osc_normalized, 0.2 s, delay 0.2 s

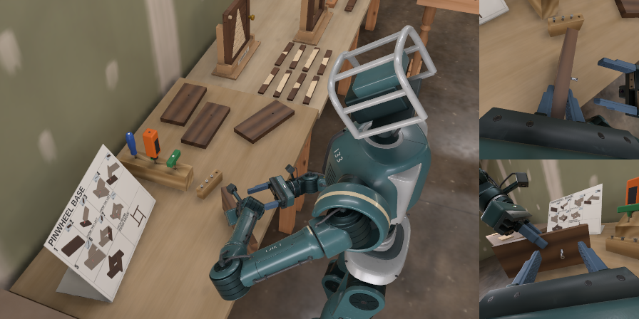R 387 -58 906, 73 68 2, 68 -73 0, 72. L 417 32 907, 39 -42 -82, -72 -70 1, 22. Base. Camera 6 1011 2240, 27 -65 -71, -93 -36 -2

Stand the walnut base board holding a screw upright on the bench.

[0.000, 0.000, 0.000, 0.000, 0.000, 0.000, -0.30, 0.001, -0.002, -0.015, 0.000, 0.000, 0.000, 0.99, 0.000, 0.000, 0.000]
